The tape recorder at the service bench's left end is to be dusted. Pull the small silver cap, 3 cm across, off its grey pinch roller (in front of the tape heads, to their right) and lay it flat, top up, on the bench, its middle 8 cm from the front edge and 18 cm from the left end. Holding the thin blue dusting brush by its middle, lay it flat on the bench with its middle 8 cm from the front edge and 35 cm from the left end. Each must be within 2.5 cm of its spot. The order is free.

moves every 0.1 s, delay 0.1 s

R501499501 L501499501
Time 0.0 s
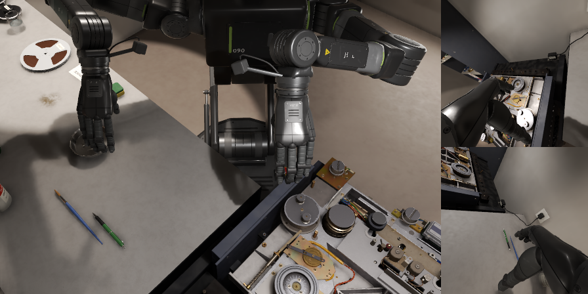C553 R433677396500600500502500400096t515488623i521606624m504606625r487607622l472604602e390635487 L529665368500600500498500600096t515512623i521394624m504394625r487393622l472396602e597646421

hold
Li501500500r500511501l500502501
Li502500500m501500500r500542494l502524507
Li502500500m502500500r502563467l506554496
Lr503550448l507561468
Lr502523457l505538455
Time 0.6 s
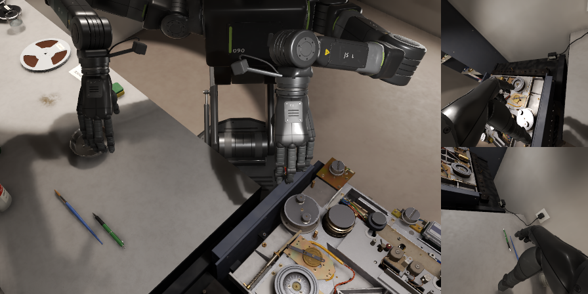C553 R433677396500600500502500400096t515488623i521606624m504606625r487607622l472604602e390635487 L529665368500600500498500600096t515512623i523395624m505394625r488438613l474424609e597646421

R501498501 Ll501511465
Ll500500486
Li501502501r500499495l500499494
L508501500500501500500t500495501i501506501m500505500
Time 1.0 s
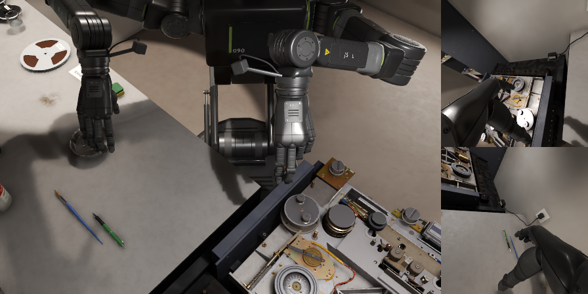C553 R433677396500600500502500400096t515488623i521606624m504606625r487607622l472604602e390635487 L529665368500600500498500600096t515512623i523394624m506394625r490461570l478462563e597646421

L519504497500504500500i500506501
L532508493500506500500t500492501i500505500m500510500
L541510490500508501500t500493500i500505500m500505500
L547513489500509501500t500489500i500509500m500509500
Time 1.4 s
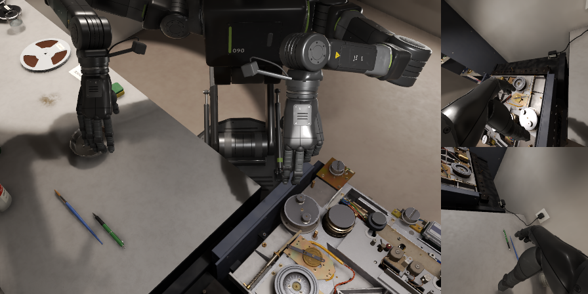C553 R433677396500600500502500400096t515488623i521606624m504606625r487607622l472604602e390635487 L535667367501600500503500600091t515506624i524401625m506400625r490460566l478461560e603648422

L551514488500510500500t500492500
L552514488500510500500t500487501i500506501m500508500r500500499l501500499e538517517
L552514488500510500500t500497500i500501500m500502500r501500500l501500500e535516518
L552514488500510500500t500494500i500506500m500506500r501500500e532515519
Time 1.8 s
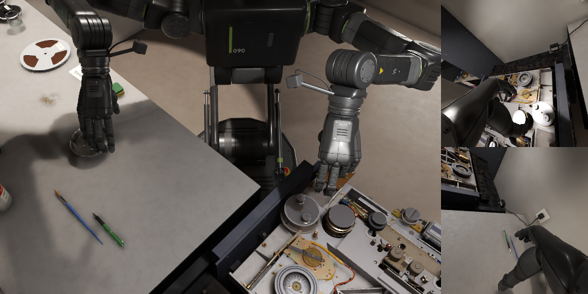C553 R433677396500600500502500400096t515488623i521606624m504606625r487607622l472604602e390636487 L554673362500600500516500599070t515495625i524410626m506409625r490460566l479461560e618656427

L552514488499511500500t500491499i500509499m500510500r500500501e528515518
L552516488499510500500t500490500i500510500m500512500r499500500
L550520488500510500500t500496500i500502500m500502500
L544525489500509500500t501485498i499508499m500507498r500500498l500500498
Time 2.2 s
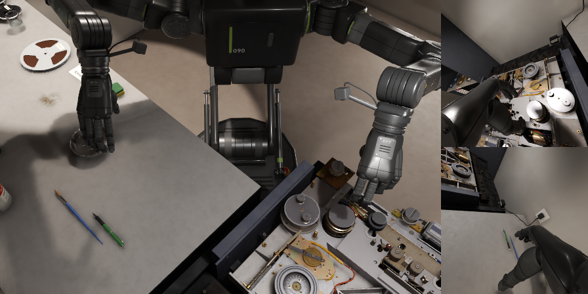C553 R433677396500600500502500400096t515488623i521606624m504606625r487607622l472604602e390636487 L574679357500600500530500595050t515485624i524419625m506419625r490460566l479461560e629662435

L537530491500508500500t499500500i500503500m501503500r501500500l500500499
L526530495500505500500t500493499i500505499m500505499r500500499
L515528498t501481495i499512498m500512498r500499498l500499498
L506519500499501500500t500503500i500501500m500501500r499500501l500500501
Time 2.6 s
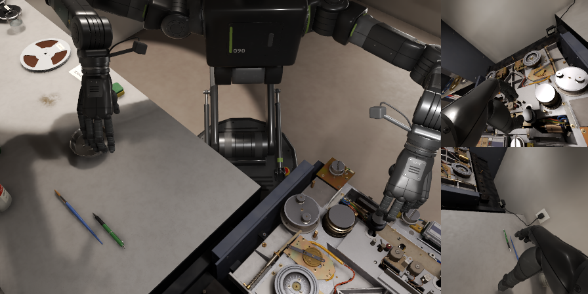C553 R433677396500600500502500400096t515488623i521606624m504606625r487607622l472604602e390636487 L589690353500600500540500592039t515479624i523424625m506424625r491460565l479461559e635668439

hold
Lm500494502r500500502
hold
hold
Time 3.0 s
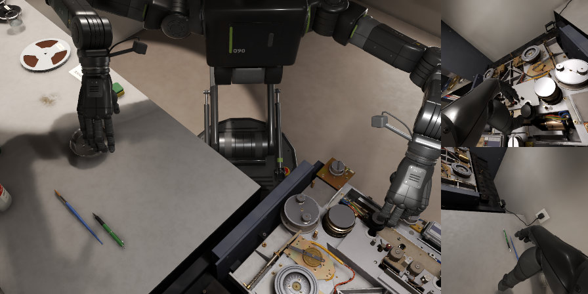C553 R433677396500600500502500400096t515488623i521606624m504606625r487607622l472604602e390636487 L591695353500600500541500591039t515480624i523426625m506426625r490460566l479461560e636671440

L500499500
hold
L500506501
L500517502
